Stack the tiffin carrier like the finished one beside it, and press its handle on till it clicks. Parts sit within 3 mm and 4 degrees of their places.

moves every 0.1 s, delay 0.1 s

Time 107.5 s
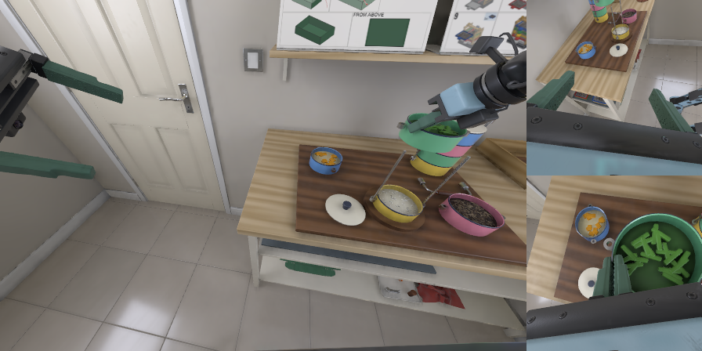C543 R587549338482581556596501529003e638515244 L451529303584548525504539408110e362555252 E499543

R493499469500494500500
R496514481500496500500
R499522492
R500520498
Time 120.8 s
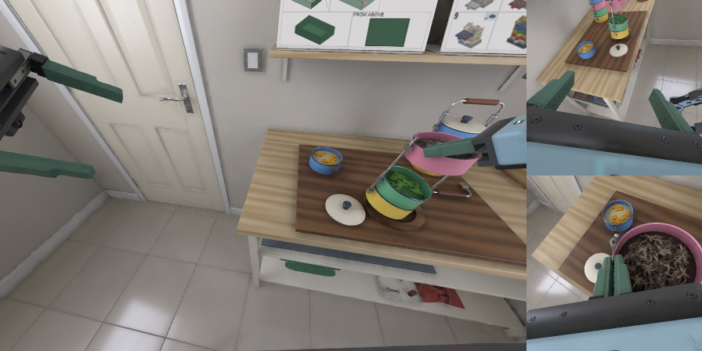C543 R586555327464567564585496552004e646541230 L451529303584548525504539408110e362554252 E499543

R499501499502500493500
R499501499502500493500
R499501499502500493500
R499501499502500493500
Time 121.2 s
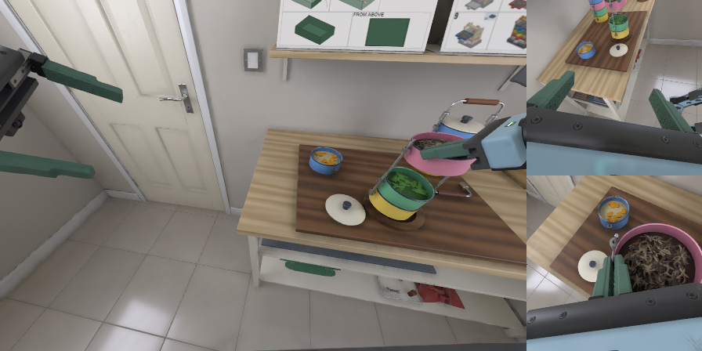C543 R585557327470570565584487552004e646539231 L451529303584548525504539408110e362554252 E499543

R499501499501499494500
R499501499501499494500
hold
R500498500502500497500
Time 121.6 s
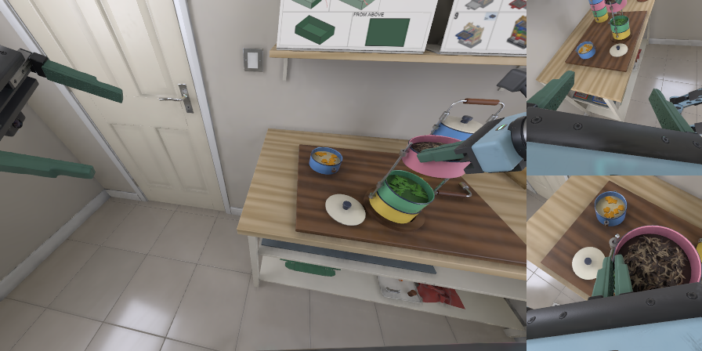C543 R585558326474572565583482553005e645537232 L451529303584548525504539408110e362554252 E499543

hold
R500498499
hold
hold
hold
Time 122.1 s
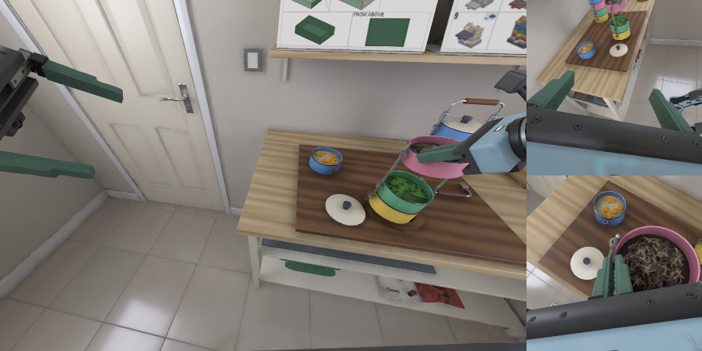C543 R585558327475571565583481553005e645537232 L451529303584548525504539408110e362554252 E499543

hold
R500496499
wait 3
R501497500500500499500
R502496501500500500500
